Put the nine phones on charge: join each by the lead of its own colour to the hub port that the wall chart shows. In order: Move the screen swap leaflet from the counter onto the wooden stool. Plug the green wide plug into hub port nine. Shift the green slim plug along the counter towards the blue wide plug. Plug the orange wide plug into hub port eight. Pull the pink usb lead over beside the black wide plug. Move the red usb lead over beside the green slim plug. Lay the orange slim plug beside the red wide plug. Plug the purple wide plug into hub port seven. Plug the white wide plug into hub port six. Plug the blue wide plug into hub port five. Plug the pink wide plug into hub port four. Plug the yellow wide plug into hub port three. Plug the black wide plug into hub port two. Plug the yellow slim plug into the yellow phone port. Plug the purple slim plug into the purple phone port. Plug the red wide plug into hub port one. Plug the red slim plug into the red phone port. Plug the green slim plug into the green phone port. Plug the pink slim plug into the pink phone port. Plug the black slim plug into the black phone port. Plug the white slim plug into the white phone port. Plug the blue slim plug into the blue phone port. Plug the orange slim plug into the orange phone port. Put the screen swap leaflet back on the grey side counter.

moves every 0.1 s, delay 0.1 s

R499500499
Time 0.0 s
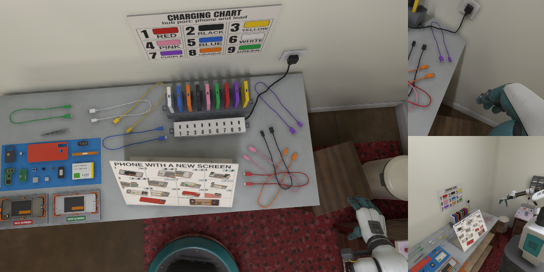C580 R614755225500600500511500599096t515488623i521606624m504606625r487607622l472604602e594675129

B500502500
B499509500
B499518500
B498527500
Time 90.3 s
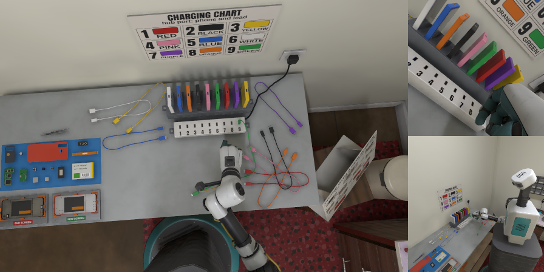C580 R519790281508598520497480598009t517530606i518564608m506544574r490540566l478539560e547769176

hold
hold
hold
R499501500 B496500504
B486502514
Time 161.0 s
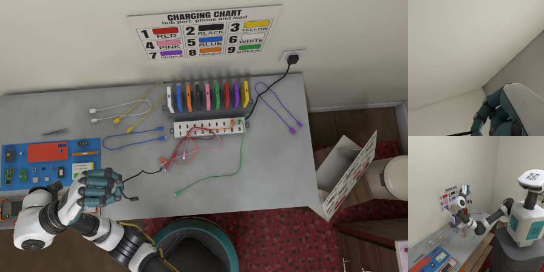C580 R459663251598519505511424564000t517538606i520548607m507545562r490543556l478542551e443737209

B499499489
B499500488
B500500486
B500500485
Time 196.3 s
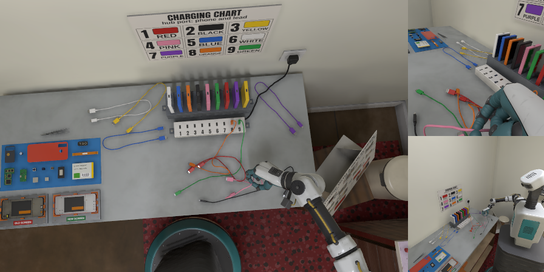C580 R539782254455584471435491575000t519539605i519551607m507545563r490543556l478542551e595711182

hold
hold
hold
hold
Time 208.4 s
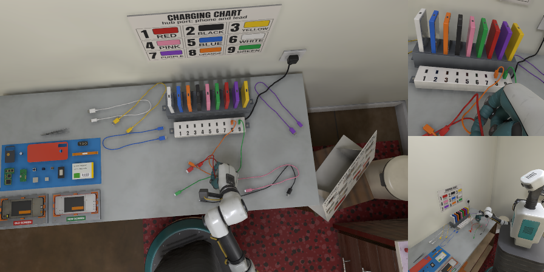C580 R507784264461592508531504595000t518539606i520549607m507545563r490543556l478542551e536773164

R536495521507500491500
R538492522505500491500
R539490521503501492500
R538490520501501493500
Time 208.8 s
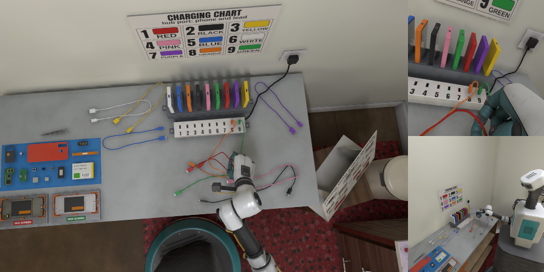C580 R526781274475595517530491595000t518539606i520549607m507545563r490543556l478542551e557764170

R538488519500501494500
R538486519499501494500
R538483517498502494500
R537481516498502494500
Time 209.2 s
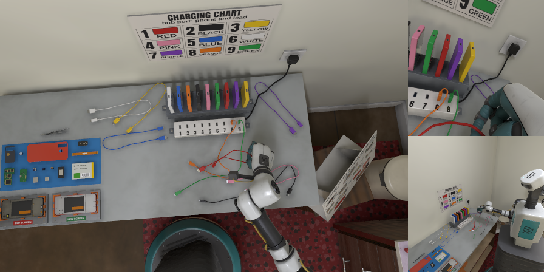C580 R541776281482597516531490595000t518539606i520549607m507545563r490543556l478542551e569755176

R536478514497501494500
R535475513497501495500
R533472513496501497500
R530469512494502498500
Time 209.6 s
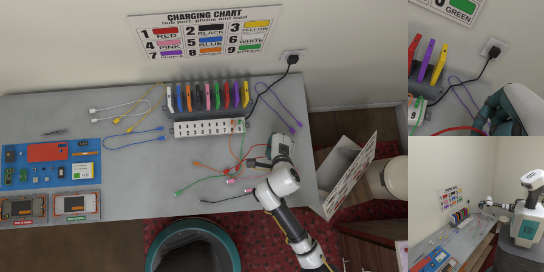C580 R557766287490599512532492594000t518539606i520549607m507545563r490543556l478542551e581740182

R524464511492501501500
R517460510490500505500
R510459507487499510500
R504462505486499513500
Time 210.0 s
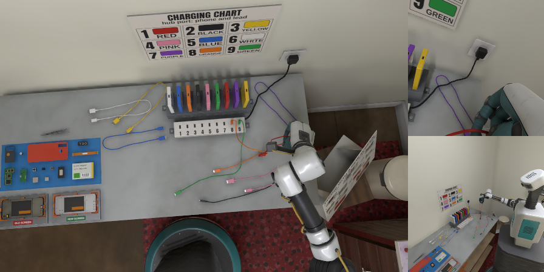C580 R566751291485599499533506594000t518539606i520549607m507545563r490543556l478542551e585727190

R500472502489498512500
R499482501492498509500
R499492499
R499498499498500501500
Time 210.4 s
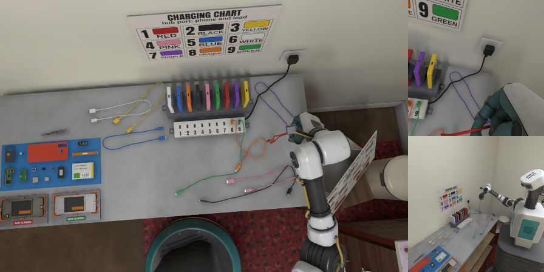C580 R566740291470594484528524593000t518539606i520549607m507545563r490543556l478542551e578725202

R499501499
hold
hold
hold
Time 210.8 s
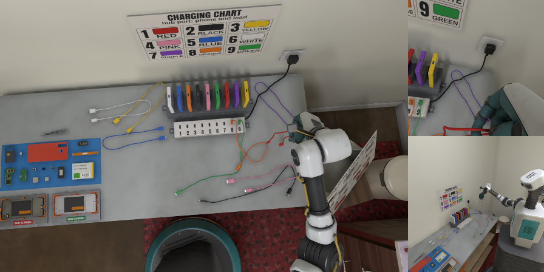C580 R566740291470594483528526592000t518539606i520549607m507545563r490543556l478542551e577725204

hold
R499500499
hold
hold
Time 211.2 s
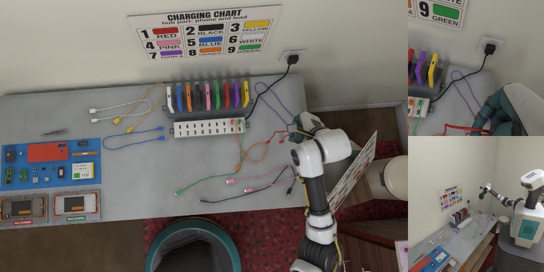C580 R566740291470594484528525592000t518539606i520549607m507545563r490543556l478542551e577725203

hold
hold
hold
hold
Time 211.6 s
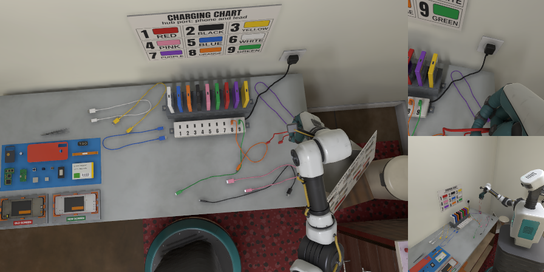C580 R566740291470594484528525592000t518539606i520549607m507545563r490543556l478542551e577725203

hold
hold
hold
R497505506506501497500
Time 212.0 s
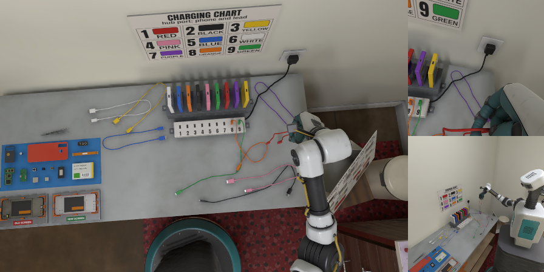C580 R566740291470594484528525592000t518539606i520549607m507545563r490543556l478542551e577725203

R495511514512502494500
R493521523517504493500
R493529529519505493500
R493537531517506494500
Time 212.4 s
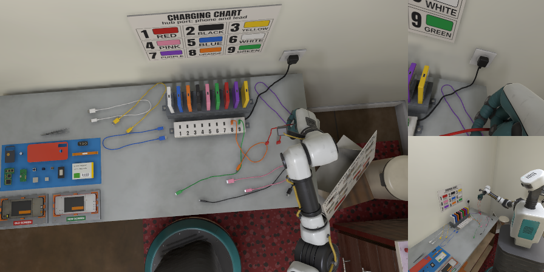C580 R565746299477597502533506594000t518539606i520549607m507545563r490543556l478542551e576730201

R494541531513507496500
R497544527509508499500
R500547521506508500500
R507550508503509500500
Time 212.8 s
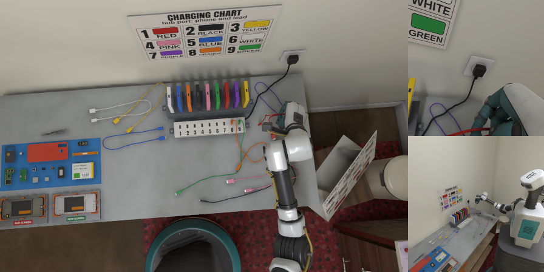C580 R564763312482596520543489590000t518539606i520549607m507545563r490543556l478542551e563743203

R512550497501509500500
R517548487500509500500
R520545481499509500500
R522542477499509500500
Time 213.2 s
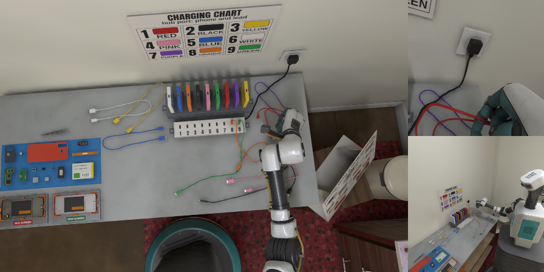C580 R570783311485596523554489584000t518539606i520549607m507545563r490543556l478542551e558749199

R524540476499508501500
R525539475498508501500
R525538475497509502500
R523536476497508502500
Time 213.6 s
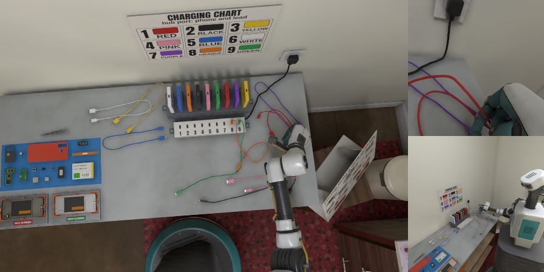C580 R580800300486597522563492577000t518539606i520549607m507545563r490543556l478542551e563752191

R522534477497507502500
R520531480498505502500
R516526484499502501500
R512520488
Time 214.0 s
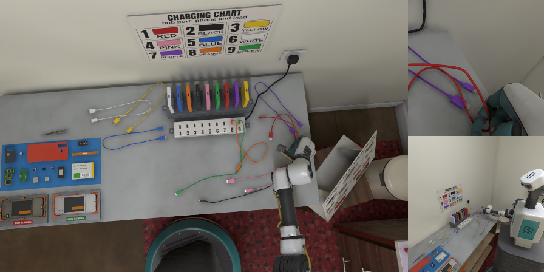C580 R589814291485597520570496571000t518539606i520549607m507545563r490543556l478542551e565754186

R508514491
R503507495
R500502498
hold
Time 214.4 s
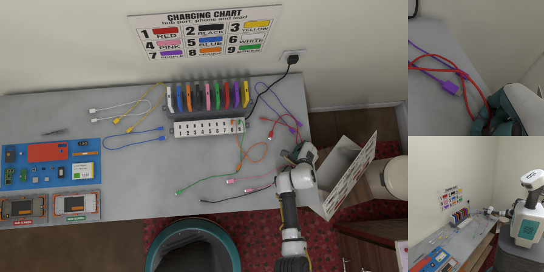C580 R592819288485597520570496571000t518539606i520549607m507545563r490543556l478542551e565754184

hold
hold
hold
hold
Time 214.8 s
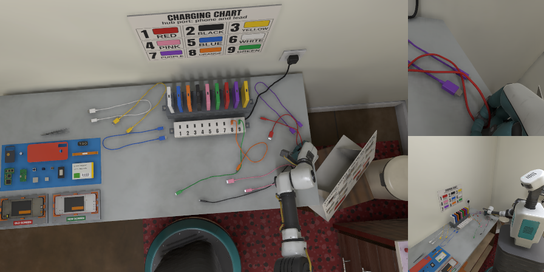C580 R592819288485597520570496571000t518539606i520549607m507545563r490543556l478542551e565754184

R499499500
hold
R500500500
hold
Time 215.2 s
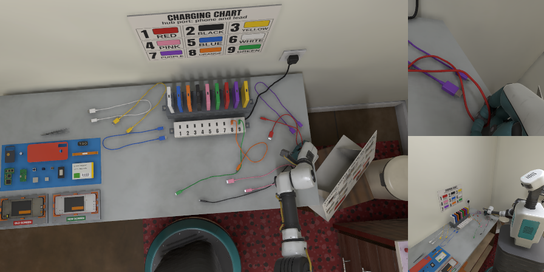C580 R593818288485597520570497571000t518539606i520549607m507545563r490543556l478542551e565754184

hold
hold
hold
hold
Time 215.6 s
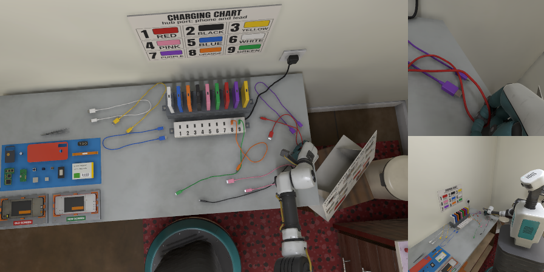C580 R593818288485597520570496571000t518539606i520549607m507545563r490543556l478542551e565754184

hold
hold
hold
hold
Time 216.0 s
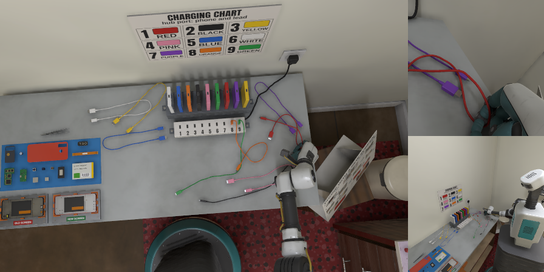C580 R593818288485597520570496571000t518539606i520549607m507545563r490543556l478542551e565754184

hold
hold
hold
hold
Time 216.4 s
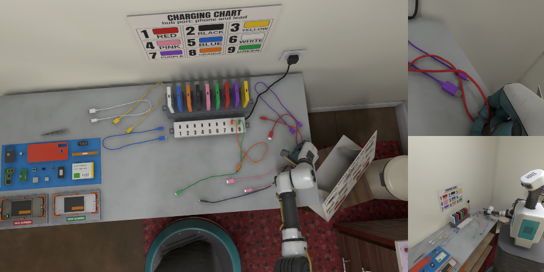C580 R593818288485597520570496571000t518539606i520549607m507545563r490543556l478542551e565754184

hold
R497490502501498499500
R495478506501495498500
R493464510502492497500
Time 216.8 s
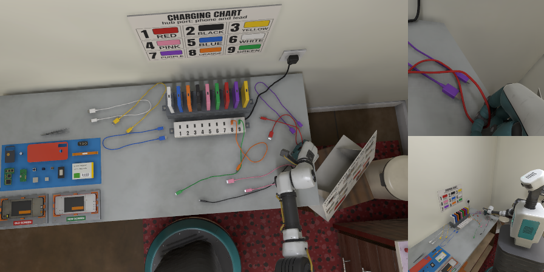C580 R592815289485597520569495573000t518539606i520549607m507545563r490543556l478542551e566754184

R490455512502490497500
R487448515502488497500
R485446516501488498500
R483444515501488498500
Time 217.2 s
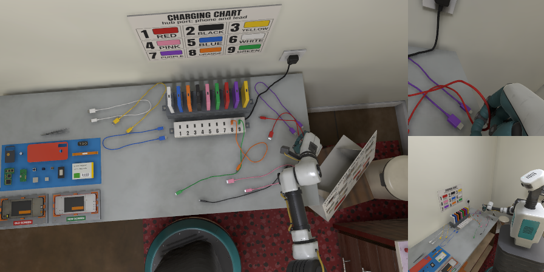C580 R588796295487597521557490582000t518539606i520549607m507545563r490543556l478542551e573748183

R481445513501488498500
R479445508500487499500
R477444503500487499500
R475445498499487498500
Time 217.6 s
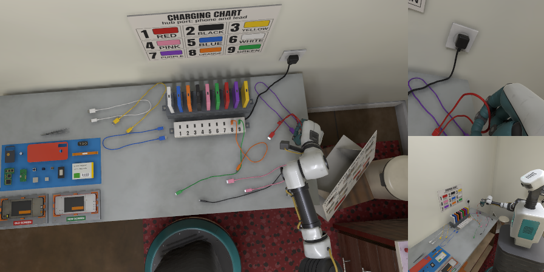C580 R580772300485597519541489591000t518539606i520549607m507545563r490543556l478542551e580738187

R473448493498488498500
R469450489497488498500
R466455484495487499500
R461462479493487501500
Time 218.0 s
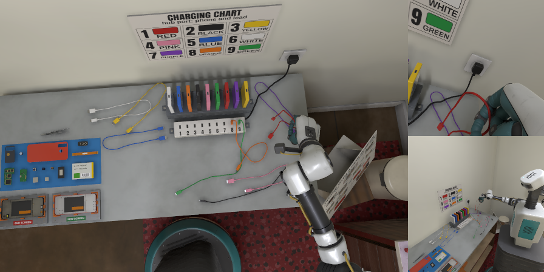C580 R568751296486598513524491597000t518539606i520549607m507545563r490543556l478542551e588723188

R457469475491487503500
R455477472489488507500
R456481471486488510500
R460485472483490512500
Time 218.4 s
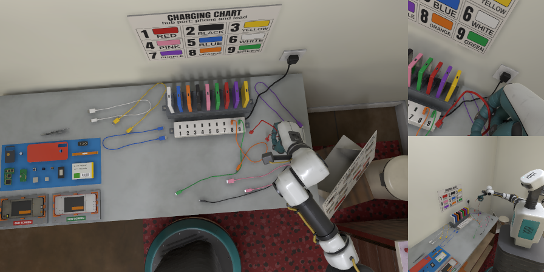C580 R550738285479598496506505600000t518539606i520549607m507545563r490543556l478542551e591713190

R465489477482491513500
R474492483485493511500
R483495489490496508500
R492498494494498504500
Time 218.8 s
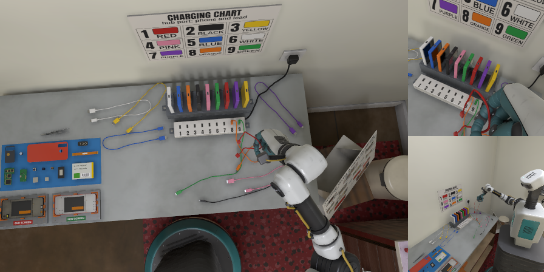C580 R537733275466590473492526596000t518539606i520549607m507545563r490543556l478542551e584720197

hold
hold
hold
hold
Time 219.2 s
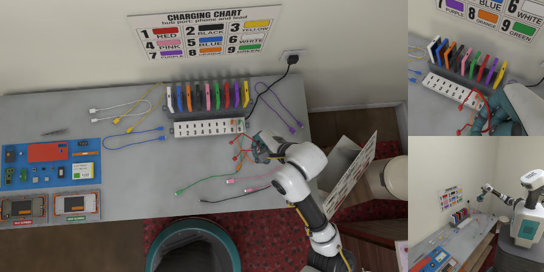C580 R536733274464588469490530595000t518539606i520549607m507545563r490543556l478542551e582722199

hold
hold
hold
hold
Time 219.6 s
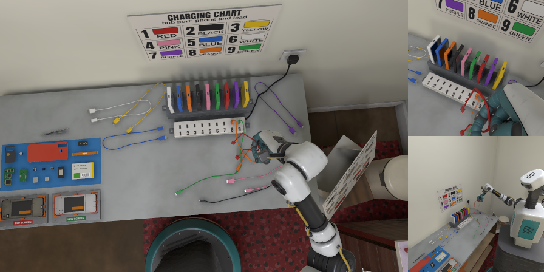C580 R536733275464588469490530595000t518539606i520549607m507545563r490543556l478542551e582722199

hold
hold
hold
hold
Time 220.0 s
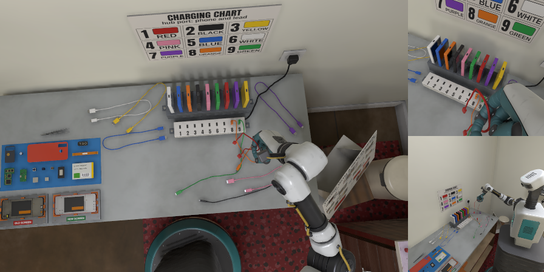C580 R536733275464588469490530595000t518539606i520549607m507545563r490543556l478542551e582722199

hold
B500500506
B500500521
B500500539
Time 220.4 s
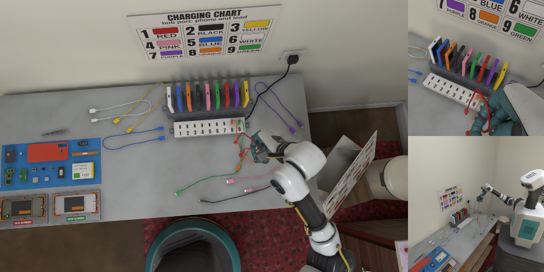C580 R534733275464588469489529595000t518539606i520549607m507545563r490543556l478542551e582722199

B500500553
B500500560
B500500561
B500500557
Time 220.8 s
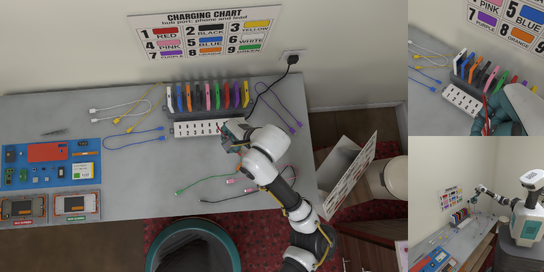C580 R511733283470588463474530592000t518539606i520549607m507545563r490543556l478542551e571722214

B500500547
B500500531
B500500514
hold
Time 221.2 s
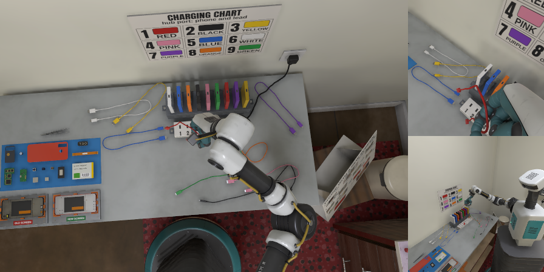C580 R492733286475588460462530588000t518539606i520549607m507545563r490543556l478542551e559722227

hold
R493500494506498500500 B500500501
R485501489512496500500
R475501479518493501500
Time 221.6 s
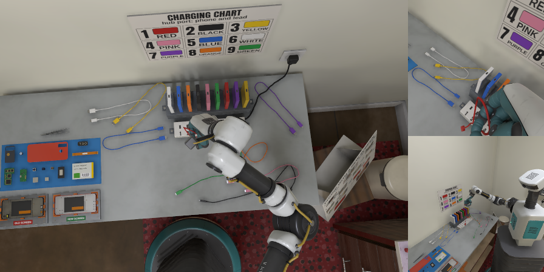C580 R490733285476590464461525589000t518539606i520549607m507545563r490543556l478542551e560721226

R467501471521490503500
R460501464518489506500
R456502461512489510500
R455503463504489513500
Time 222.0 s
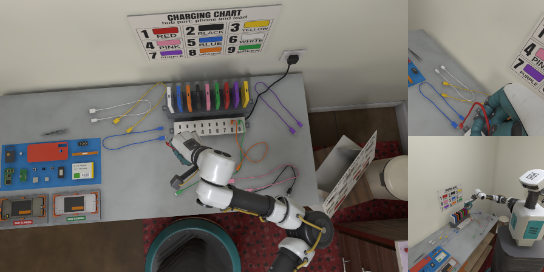C580 R476734273474595485448499585000t518539606i520549607m507545563r490543556l478542551e568717221

R455504464498490514500
R454504465494491514500
R454506466491490513500
R453508468490490512500
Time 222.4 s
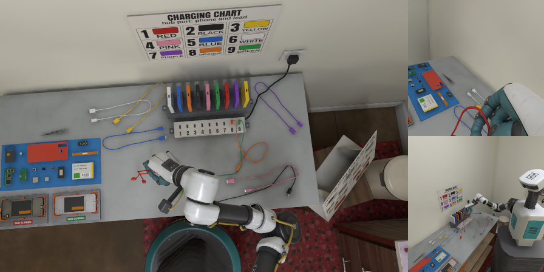C580 R457735258458588477438490578000t518539606i520549607m507545563r490543556l478542551e553741218

R452511470489491512500
R451513472488491511500
R451515473486491509500
R450515474484491506500
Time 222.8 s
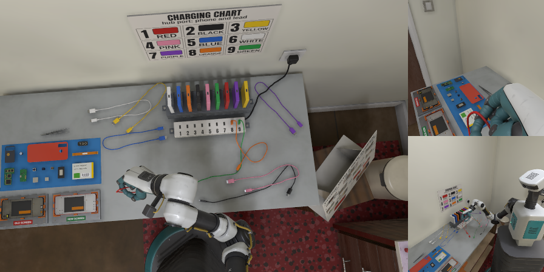C580 R437739245449574457429491570000t518539606i520549607m507545563r490543556l478542551e523761209

R453517475483492504500
R472523481491495502500
R497532488502499501500
R519540495510502500500
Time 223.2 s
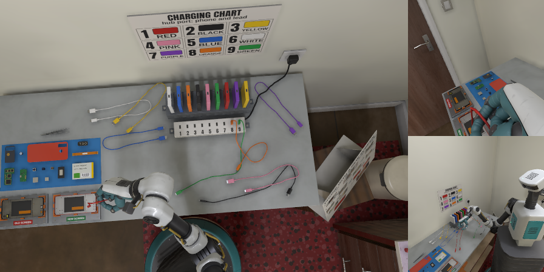C580 R422749236450564442423497564000t518539606i520549607m507545563r490543556l478542551e500769195

R530543498513504498500
R535544501514505495500
R536544502513505493500
R536543502511505492500
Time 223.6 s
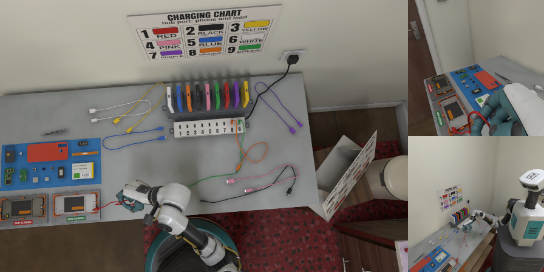C580 R434765237450575456426490567000t518539606i520549607m507545563r490543556l478542551e514772186

R537543503510505491500
R537542504510504490500
R537543504509504490500
R536543504509505490500
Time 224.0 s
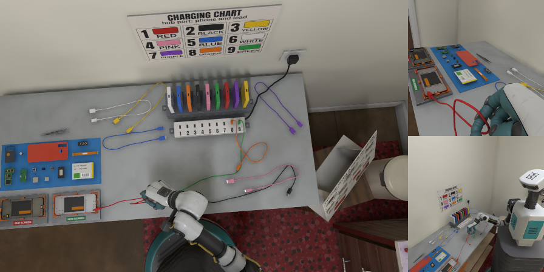C580 R450783239459586471429490570000t518539606i520549607m507545563r490543556l478542551e532772177

R536544504509505489500
R535543504508504488500
R535543504506503488500
R531538504503503490500
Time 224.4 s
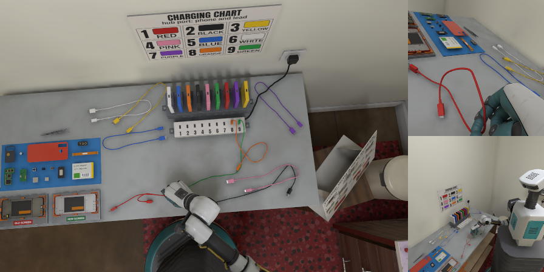C580 R468804241473595484432493573000t518539606i520549607m507545563r490543556l478542551e546768168

R527533503502502493500
R523527503501501496500
R521523503
R517517502
